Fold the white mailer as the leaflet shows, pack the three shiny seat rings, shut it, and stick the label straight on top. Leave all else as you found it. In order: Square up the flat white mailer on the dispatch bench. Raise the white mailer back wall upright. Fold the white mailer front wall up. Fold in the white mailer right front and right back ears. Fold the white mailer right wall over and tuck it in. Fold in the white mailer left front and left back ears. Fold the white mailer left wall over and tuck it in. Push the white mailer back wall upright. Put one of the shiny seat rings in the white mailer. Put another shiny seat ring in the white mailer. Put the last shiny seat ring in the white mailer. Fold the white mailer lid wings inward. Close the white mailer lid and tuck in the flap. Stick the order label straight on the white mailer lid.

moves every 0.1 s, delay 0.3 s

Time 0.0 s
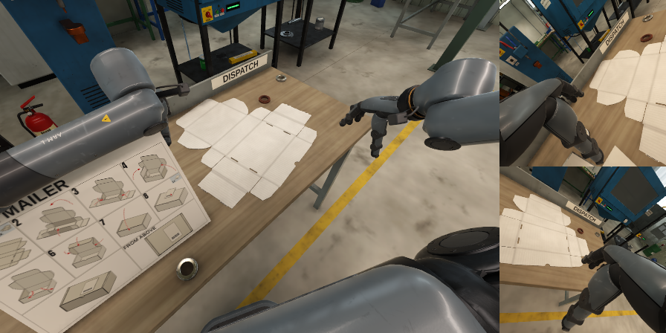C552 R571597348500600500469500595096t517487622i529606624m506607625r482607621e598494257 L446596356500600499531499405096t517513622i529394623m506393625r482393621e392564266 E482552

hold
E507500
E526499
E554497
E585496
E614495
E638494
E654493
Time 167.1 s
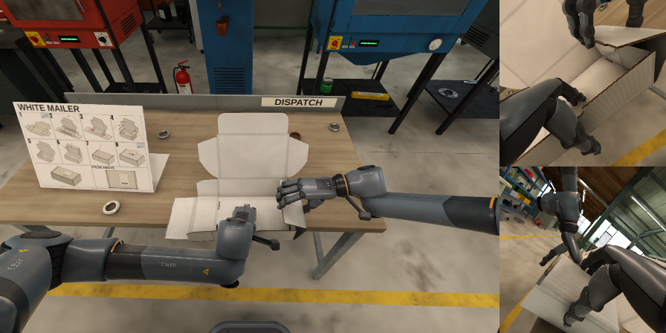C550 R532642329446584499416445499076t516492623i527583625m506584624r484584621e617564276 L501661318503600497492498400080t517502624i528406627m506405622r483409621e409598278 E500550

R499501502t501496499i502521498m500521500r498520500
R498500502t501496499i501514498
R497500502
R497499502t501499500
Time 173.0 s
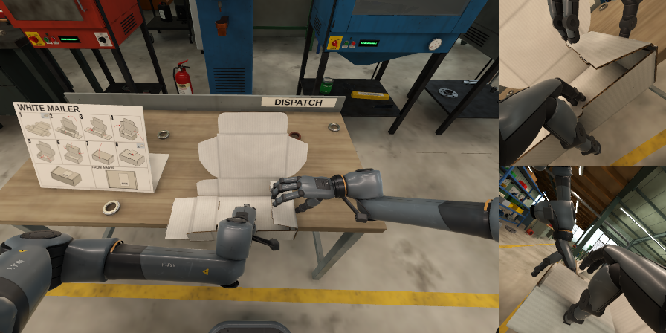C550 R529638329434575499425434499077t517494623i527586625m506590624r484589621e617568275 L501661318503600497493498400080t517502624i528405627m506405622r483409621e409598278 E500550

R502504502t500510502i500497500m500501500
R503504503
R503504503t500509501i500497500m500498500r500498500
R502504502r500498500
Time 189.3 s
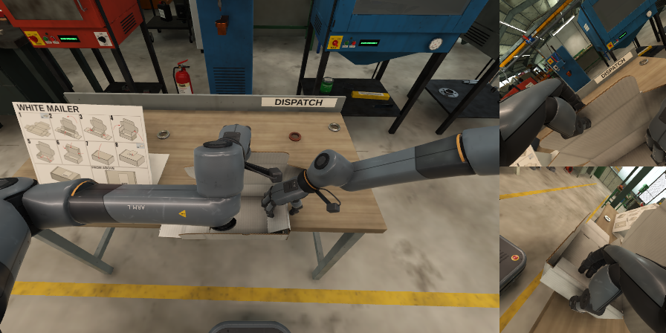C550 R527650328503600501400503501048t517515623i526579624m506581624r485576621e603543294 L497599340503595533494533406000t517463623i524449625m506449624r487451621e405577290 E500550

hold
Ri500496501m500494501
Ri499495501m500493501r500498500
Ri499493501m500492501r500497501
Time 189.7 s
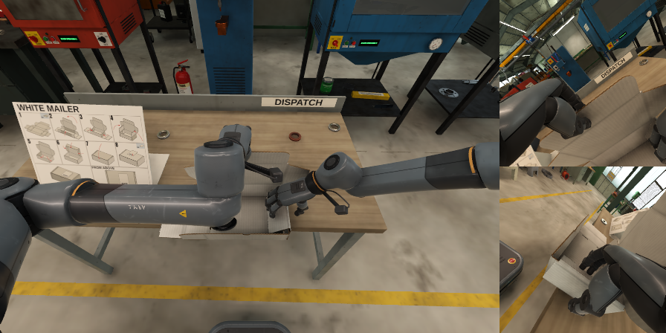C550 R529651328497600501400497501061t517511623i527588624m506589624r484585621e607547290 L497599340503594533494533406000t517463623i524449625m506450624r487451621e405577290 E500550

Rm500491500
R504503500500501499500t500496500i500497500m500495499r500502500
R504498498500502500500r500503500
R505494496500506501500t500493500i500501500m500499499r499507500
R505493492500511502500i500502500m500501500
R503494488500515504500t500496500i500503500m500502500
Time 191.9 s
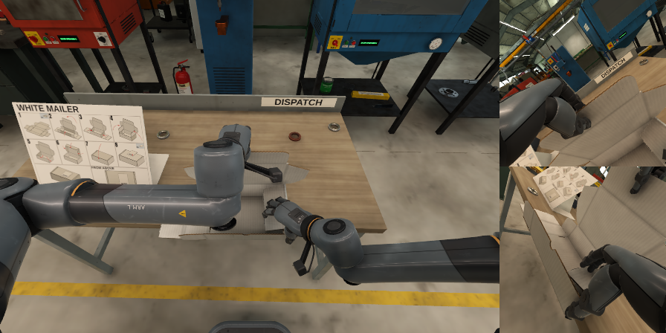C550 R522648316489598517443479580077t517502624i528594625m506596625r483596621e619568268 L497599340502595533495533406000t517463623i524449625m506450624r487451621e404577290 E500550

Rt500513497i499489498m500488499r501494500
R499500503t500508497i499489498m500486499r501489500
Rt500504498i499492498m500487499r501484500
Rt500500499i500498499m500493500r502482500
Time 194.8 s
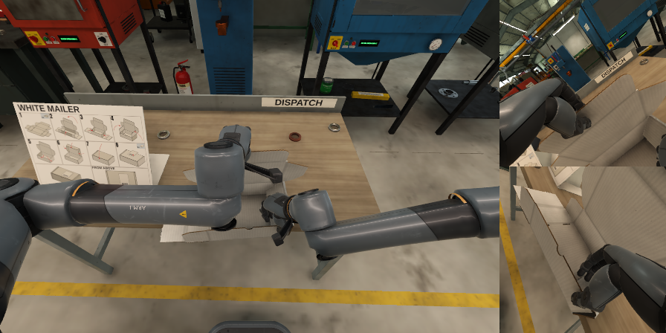C550 R519649319508599493445510583032t517523624i526571625m506571625r486567620e611562285 L497600341502595533495533406000t518463623i524448625m506450624r487452620e405577290 E500550

R501499498511495510500
R499499498509491507500
R498499498506488505500
R498499499502488502500
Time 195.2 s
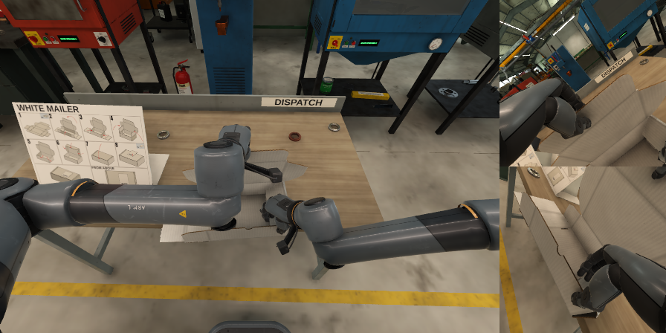C550 R519648318500600503443497582032t517523624i526571625m506571625r486566620e614564279 L496600340502595533495533406000t517463623i524448625m506450624r487452620e404577290 E500550

R498500499498490499500t500495500i500505500m500505500r499508500
R498501501495495496500t500488500i501509500m500508500r499515500
R498502502492500493500t501485500i501511501m500514500r499514501
R498503503490503491500t500485499i501511500m500509500r499510501e484483527
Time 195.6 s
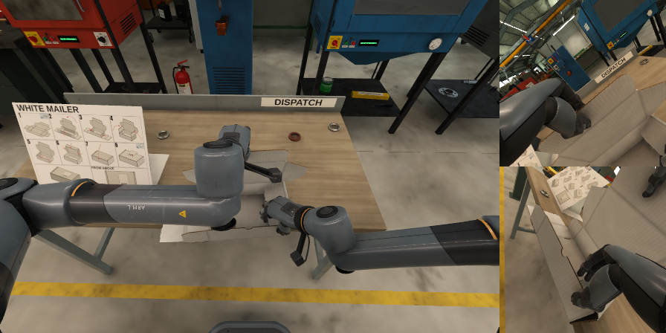C550 R518648318491599512432486572032t517523624i526571625m506571625r486566621e617565274 L496600340502595533495533406000t517463623i524448625m506450624r487452620e404577290 E500550

R499503503490505490500t500493500m500507500r499508500
R500504502490505490500t499498500r499508500
R500504502490505491500r499506500
R501504502491505492500t500502500r500505500
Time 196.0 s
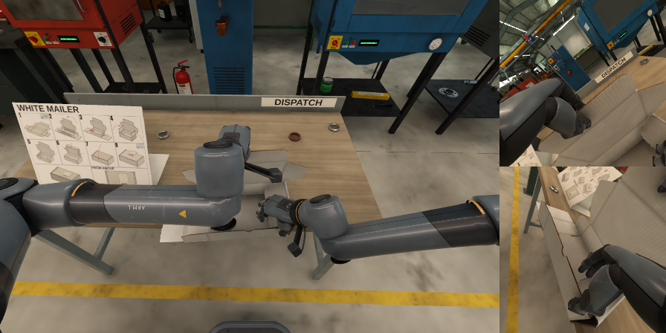C550 R518649318500600501429499571057t517509624i527582625m506583625r484580621e613559282 L496600340502595533495533406000t517463623i524448625m506450624r487452620e404577290 E500550

R502505502492505493500t500501500r500505500
R503506502495504496500
hold
Rr500503501
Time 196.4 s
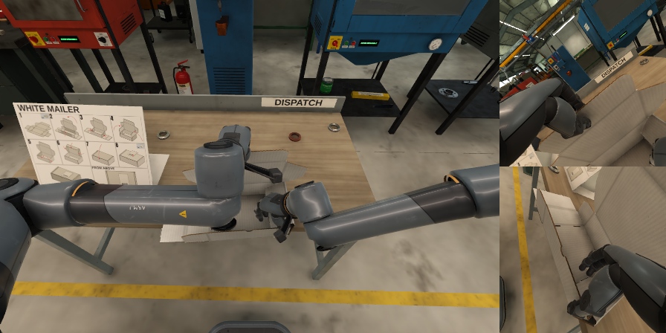C550 R518649318512599488435517574063t517507624i527586625m506586625r484585620e606554291 L496600341502595533495533406000t517463623i524448625m506450624r487452620e405577290 E500550

hold
R505506501t500498500i500503500m500503500r500506501
R505503500498499500500t500497500
R507501499499496501500t500498500r499507502
R509500499501493502500t500496500i500504500m500504500r499509501
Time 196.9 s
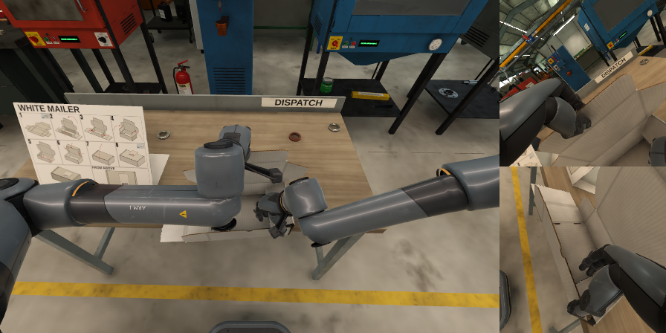C550 R518649318515598485437521575062t517507624i527586625m506586625r484586620e604553293 L497600341502594533495533406000t518462623i524448625m506450624r487452620e405577291 E500550

R511500498503490504500t500497500i500502500m500502500r499508501
R513501498504487505500t500494500i501506500m500506500r499510500
R514501499504484506500
R513500502503484506500
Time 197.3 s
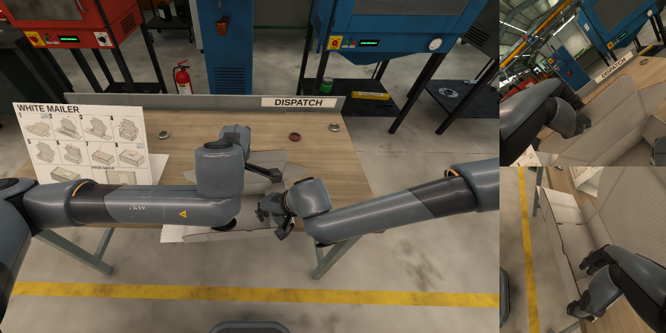C550 R519648318515598488432519571068t517505624i527589625m506589625r483592621e607552291 L496600340502595533495533406000t518463623i524448625m506450624r487452620e405577290 E500550

R513501503503484505500i500501500r500500499
R511501505502484505500r500495500
R510501506501483504500t500502500i500498500m500497500r500499500
R508501508501484503500t500505501m500499500r501494500 Lt503475488i499515493r500503498
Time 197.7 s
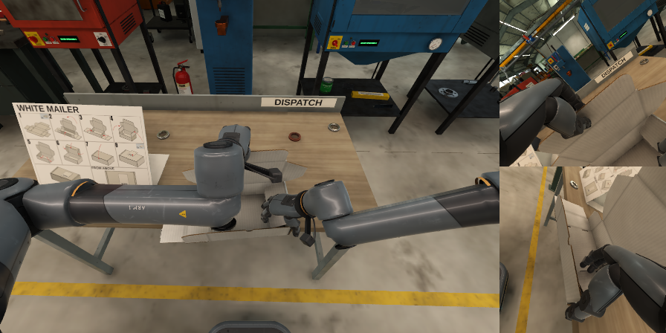C550 R525648317508600496417509555080t516499624i528595625m506595625r483601621e613550284 L496600340502595533495533406000t517463623i524448625m506450624r487452620e404577290 E500550

R506501510500484502500t501510501i500495501m500497500r501492500
R504501511500484502500t501519500i499490501m500494500
R503500513500484502500t501519500i499490501m500493500r501494500
R502500512500485501500t501522497i499487499m500491499r500495500e468479523
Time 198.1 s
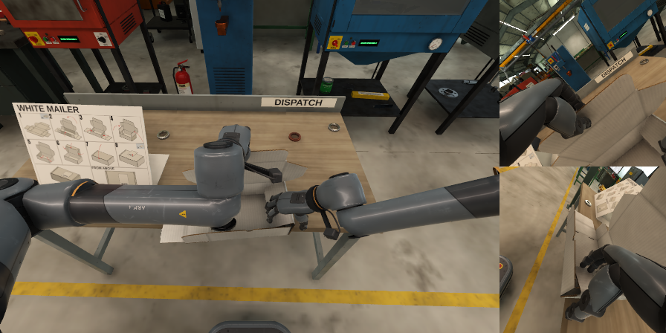C550 R529648320502600500406502533078t516500624i528593625m506596625r483599621e612542284 L496600340502595533495533406000t517463623i524448625m506450624r487452620e404577290 E500550

R502500512500486501500t501518496i499487498m500488499r501494500 L500501501
R501501510500488501500t499488500i500500499m500494500
R500501509500491502500t499485501i500500499m500494501r501494500
R498501507499493501500t499483501e490501507
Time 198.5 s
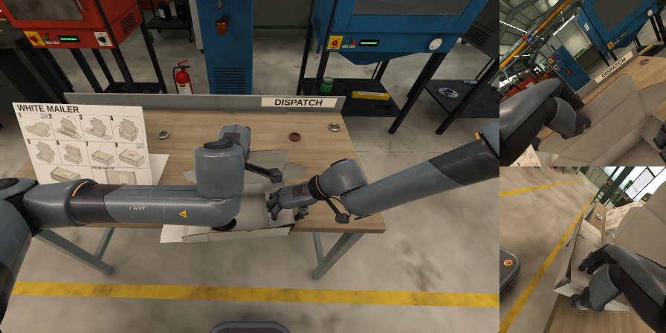C550 R530648325498600501401498510049t518521624i527584626m506589624r484589621e600531294 L496600340502595533495533406000t517462623i524448625m506450624r487452620e405577290 E500550

R497500504499495500500t500499500i500499500m500499500r500498500e493502505
R497500502t500509499i500496500r501494500e498503502
R497500501t500512499
R498501500500500500500
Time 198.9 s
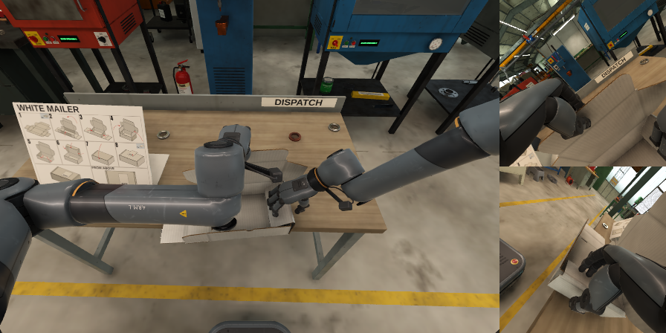C550 R530648329496600500400496495053t517513624i527581624m506582625r484582621e593529299 L496600341502595533495533406000t517462623i524448625m506450624r487452620e405577290 E500550

Rt500504500i500497500m500498500r500500499
Rt500494501i500500501m500496500r500501500
R500500500t500492501
Rt500492500
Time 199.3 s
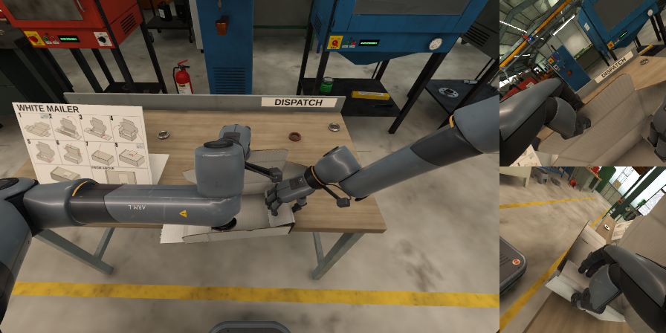C550 R529648329496600500400496493043t517521623i526578624m506582624r485577621e592530299 L496600341502595533495533406000t517462623i524448625m506450624r487452620e405577290 E500550

Rt500497500m500497500
Rt500501500i500499500
R499501500500499499500t500502500 Lt503475489r500502499
R497502500500498498500m500497500e497501502
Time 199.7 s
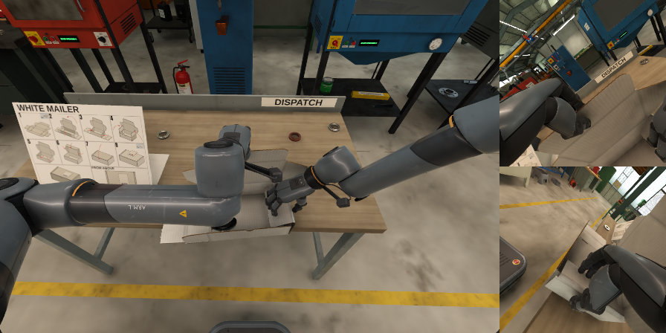C550 R529648329496600500400496493048t517515624i526578625m506580624r485578621e592530299 L496600341502595533495533406000t517462623i524448625m506450624r487452620e405577290 E500550

R497502500501499496500i500500499m500497500e495500503
R497503500501500495500
R497503500500500494500
R497504500500500492500
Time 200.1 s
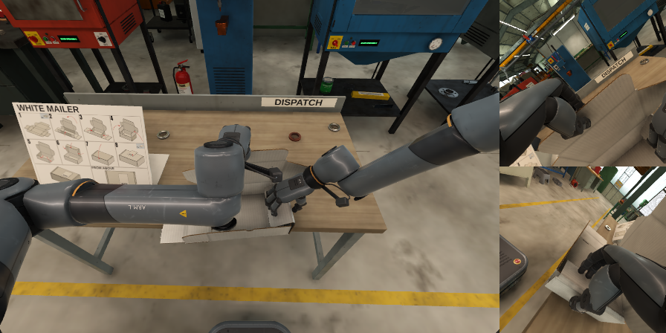C550 R528648329497600500400497491046t517515624i526578625m506578624r485578621e592530300 L496600341502595533495533406000t517462623i524448625m506450624r487452620e405577290 E500550

R497505500500500491500m500501501e486496506
R497507500501500491500m500502501e487499506
R498508500501501491500m500504502e486499506
R498509500500501491500m500505503e483500507
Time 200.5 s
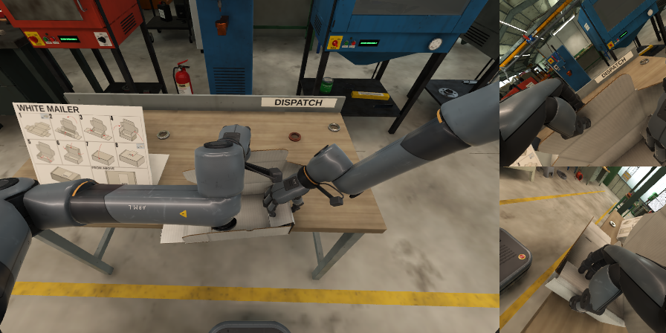C550 R527648329505600501401505491045t517515624i526578624m506575624r485578621e587528302 L496600341502595533495533406000t517462623i524448625m506450624r487452620e405577290 E500550

R498510501500500491500t500505500m500506504e483502507
R499511501500500491500i500499500m500505504r500496500e483502507 L500501501
R500512501500501491500t500512499i500497500m500504504r501494500e482502507
R501513501500501490500t501518498i500495500m500503503e480504508
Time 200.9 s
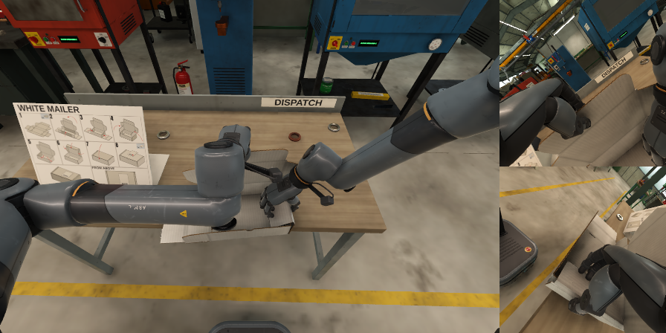C550 R525649330516599503402516491048t517510624i526578624m506572621r485578621e582526304 L496600341502594533495533406000t517462623i524448625m506450624r487452620e405577291 E500550

Rt501526497i499492500m500502503e484503506
R503513502t502529496i499491499
hold
Ri499492500
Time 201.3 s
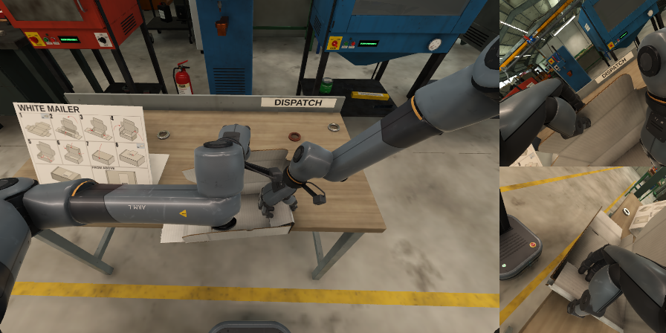C550 R524649330526597503404526491050t517506624i526576623m506569620r485572621e578526306 L496599341502594533495533406000t517462623i524448625m506449624r487451620e405577291 E500550

R504513502500500496500t501526497i499493500
R505510502500500500500m500503504
R507506502499500505500t501524498
R508504502499500508500t501522498i500494500m500503504
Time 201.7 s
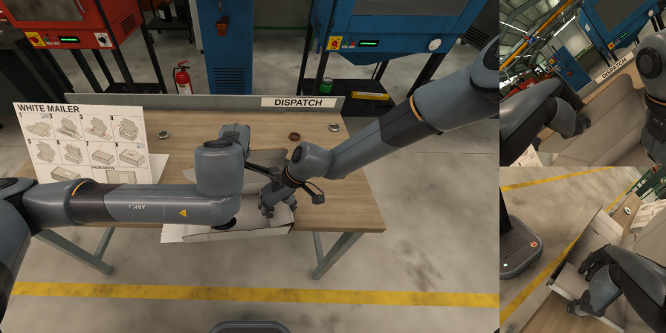C550 R524649330525597503404525491049t517507624i526576623m506569620r485572621e579526306 L496599341502594533495533406000t517462623i524447625m506449624r487451620e404577291 E500550

R509502502499500510500t501517499i500495500m500502503
R508501501499500510500t501511499i500498500m500501502 L500501501
R507501501499500510500t501505499i500501500m500500501 L500501502
R505500501499500508500t500501500 L500501504
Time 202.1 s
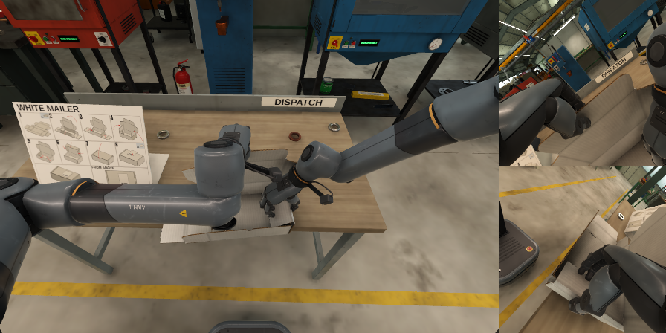C550 R526648329515599502402515491045t517513624i526575624m506573622r485572621e588530302 L496599341502594533495533406000t517462623i524448625m506449624r487451620e404577290 E500550

R503500501499500506500t500499500i500502500m500499499 L500501505
R502500501t500497500i500502500 L499501505
Rt500497500 L499501505
Ri500502500m500501500r499506500
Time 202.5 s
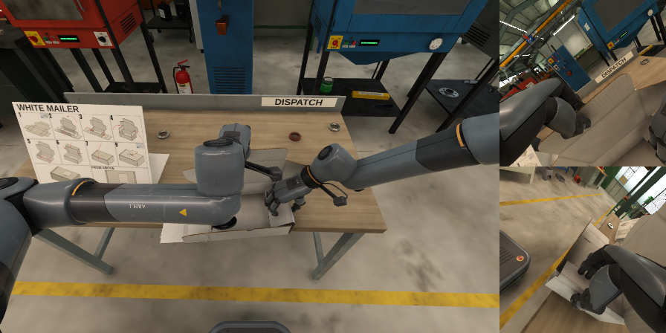C550 R528648329500600501400500491040t517519623i526575624m506577625r485572621e600538296 L496599341502595533495533406000t517462623i524448625m506449624r487451620e405577290 E500550

Rm500502500 L500502503
L500502502
Lt502476489i499517493r500501499
Rm500501501
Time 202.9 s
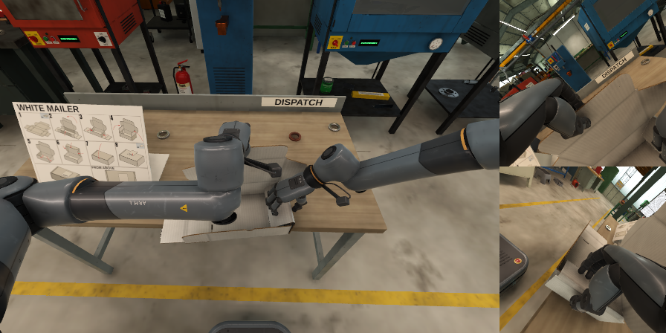C550 R528648329497600500400497491044t517516623i526577624m506577624r485573621e601539295 L496599343502595532495533406000t517462623i524448625m506449624r487451620e405577290 E500550

Rm500500501
hold
hold
R499501501
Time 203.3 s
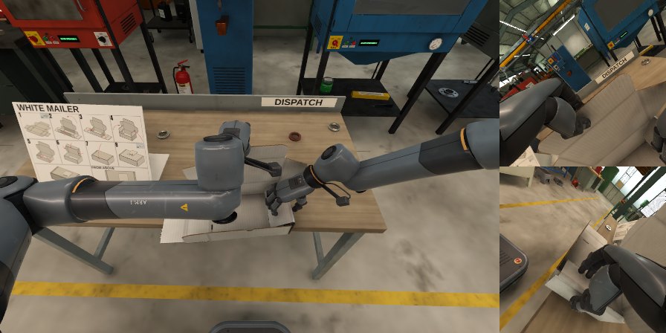C550 R528648329497600500400497491046t517516623i526578624m506579625r485578621e601539295 L496599343502595533495533406000t517462623i524448625m506449624r487451620e405577291 E500550

Rm500499500
hold
hold
R500501500 L499502503499500500500
L499502505498500500500
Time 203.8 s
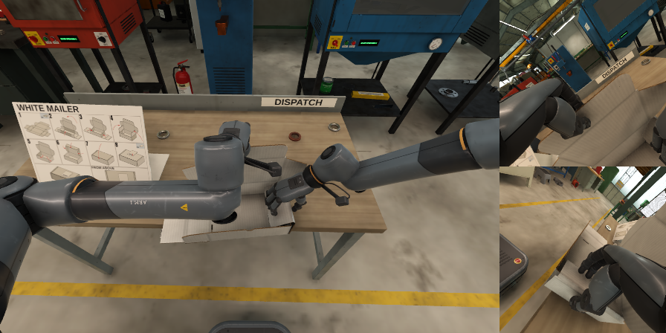C550 R528648330497600500400497491046t517516623i526578624m506579625r485578621e601539295 L496599343502595533495533406000t517462623i524448625m506449624r487451620e405577291 E500550

L499502507497500500500
L499502509496500500500
R500501501m500499499 L499502510497500500500
L499502509497500500500t503476489i499517492r500501500
hold
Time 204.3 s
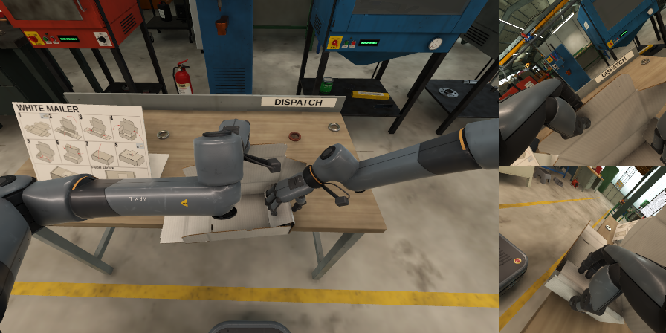C550 R528648330497600500400497491046t517516623i526578624m506579625r485578621e601539295 L496599344503595530495531405000t517462623i524448625m506449624r487451620e405576291 E500550

Rm500499500
L500502501
L500502500
hold
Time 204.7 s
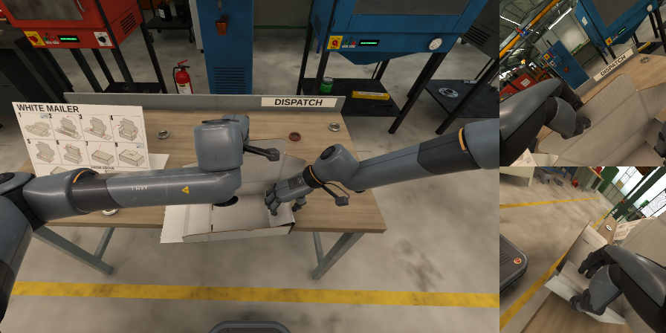C550 R528648330497600500400497491046t517516623i526578624m506578624r485578621e601539295 L496598347503596527495527404000t517462623i524448625m506449624r487451620e405576292 E500550

hold
Rm500498500
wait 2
R501502500
R501504500 Lt502482493i499513494m500504498
R500504500 Lt501494498i500505498m500501499r500501500
R500504500 Lt500501500i500499500m500499500r500499500
R501505500 Lt500501500i500499500r500498500
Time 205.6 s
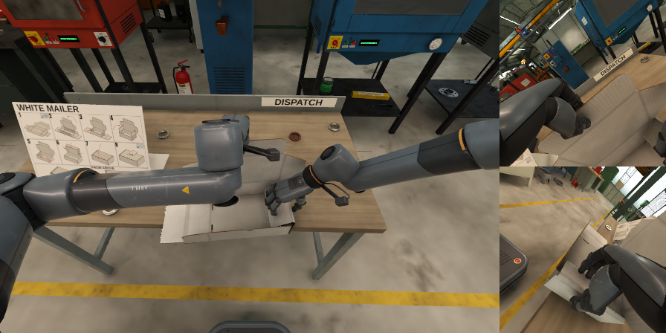C550 R528648330497600500400497491046t517516623i526578624m506578624r485578621e601540295 L496598347503596527495527404000t517462623i524448625m506449624r487451620e405576292 E500550

R501505500m500500501 Lt500501500i500498500m500498500r500497500
Lt500502500i500498500m500497500r500497500
L497500501t500506500i501491500m500492500r499492500
L483497502498501501500t500512500i501487500m500488500r499488500e484490492
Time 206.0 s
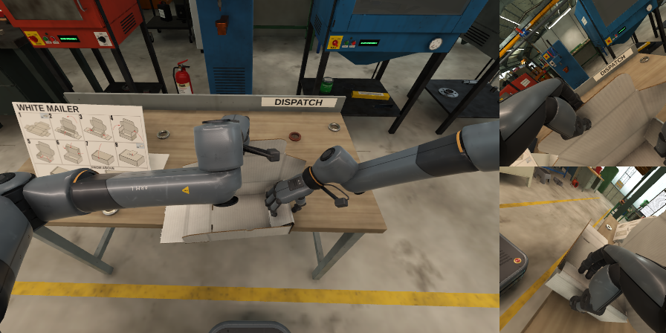C550 R528650329497600500400497491045t517516623i526578624m506577624r485578621e601541295 L496599347503596526495527404001t517464623i524446625m506448624r487449620e405576291 E500550

L468495504495503501500t500516500i501485499m500484500r499484501
R499501500 L459494505493503501500t500518501i502484500m500482501r498482501
L457494505493503501500t500518501i502483500m500481501r498481501
L459495505494503501500t500519501i502482500m500484501r498479500
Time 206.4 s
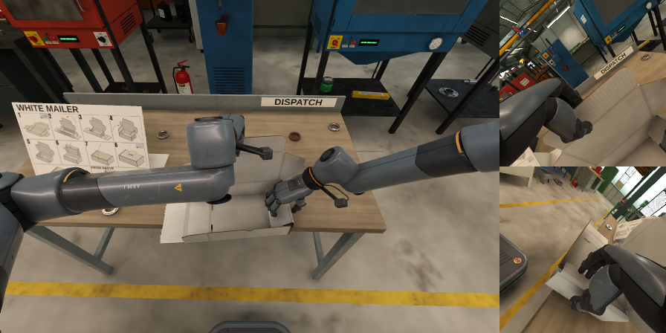C550 R528650329497600500400497491046t517516623i526578624m506578625r485578621e600541295 L491598347502597524494524403018t517472623i525436625m506438624r486440620e402574290 E500550

L461498505494504501500t500517500i502482500m500483500r498483501e474479473
L463504503496506501500t500518499i502482500m500481500r498481500e476477471
R501501500m500500499 L464510502497509501500t500516498i501485500m500480500r498482499
L465516500498511501500t500511498i501490499m500485500r499488499
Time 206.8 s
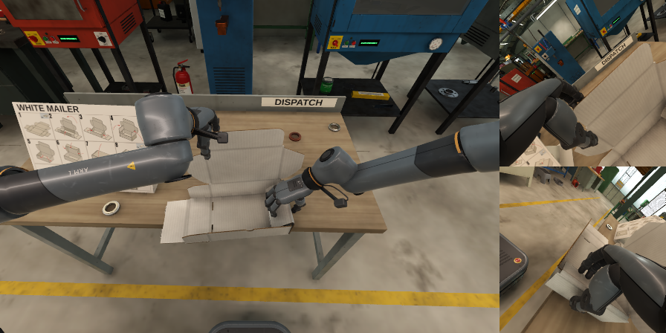C550 R528650329497600500400497491046t517516623i526578624m506578625r485578621e601541296 L473597349502599514489515402062t517494624i527415625m506417625r484416621e390567279 E500550

L465520498499513501500i501494498m500492499r499492499
L466523497499514500500r500496500
L467524498499514500500
L467526498499514500500
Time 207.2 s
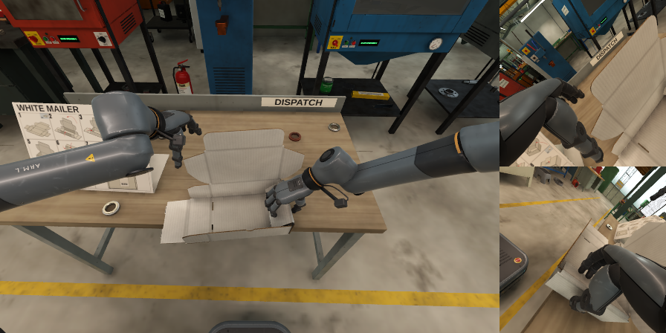C550 R528650329497600500400497491046t517516623i526578624m506578624r485578621e601541296 L458602350502600510475510404096t517512622i529397624m506395625r482396621e380558266 E500550

R500500500 L469527497499514500500
L471528495500513501500
L474530494500512501500
L477533492499512501500
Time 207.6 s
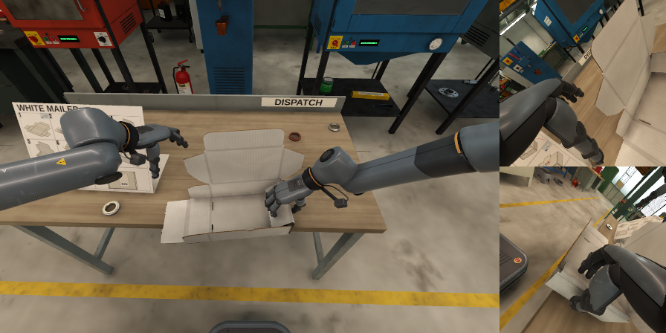C550 R528650329497600500400497491046t517516623i526578624m506578624r485578621e600541296 L443613348504600507455508411096t517513622i529394623m506393624r482393621e375550255 E500550

L479534491499511501500
L481533492500511501500
L483531493499512501500
Rm500499500 L486526497499512501500
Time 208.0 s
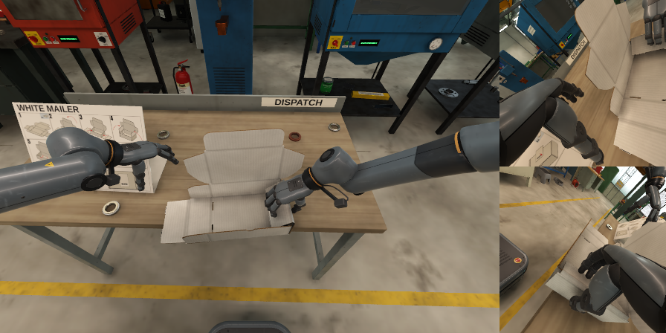C550 R528650329497600500400497491046t517516623i526578624m506578624r485578621e600541296 L433626345505600506439508421096t517513622i529394623m506393624r482393621e375547251 E500550

Rm500499501 L490521500499513501500
L494518502498514502500
L498515504498515502500
L499513505498515502500
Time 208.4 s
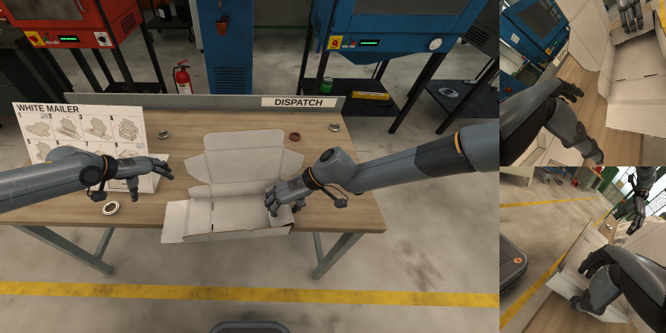C550 R528650329497600500400497491046t517516623i526578624m506578624r485578621e600541296 L425639343505600504425506434096t517513622i529394623m506393624r482393621e375551253 E500550

L498513505499515502500
L499513505499514502500
L501514504498513502500
L503515504498512502500e509513516
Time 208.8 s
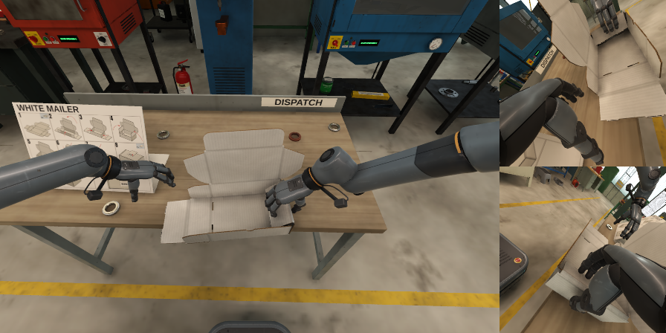C550 R528650329497600500400497491046t517516623i526578624m506578625r485578621e600541296 L425645344503600501414503450096t517513622i529394623m506393624r482393621e377558258 E500550

L506516504499510501500
Rm500499499 L506510503500506501500
hold
L499499499
